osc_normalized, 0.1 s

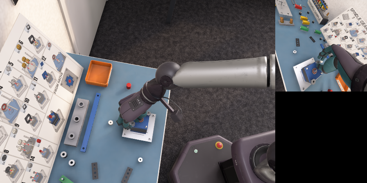R 492 -233 121, -2 1 -100, 98 22 -2, 17, tips 15 31 124, 24 62 126, 6 63 125, -10 40 65, -22 39 59. Base. Camera 584 14 925, -15 -40 -91, -97 24 6

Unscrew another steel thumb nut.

[-0.003, -0.002, -0.002, 0.003, 0.004, -0.178, 0.66, 0.000, 0.000, 0.000, 0.000, 0.000, 0.000, 0.000, 0.000, 0.000, 0.000, 0.000, 0.000, 0.000, 0.000, 0.000, 0.000, 0.000, 0.000]
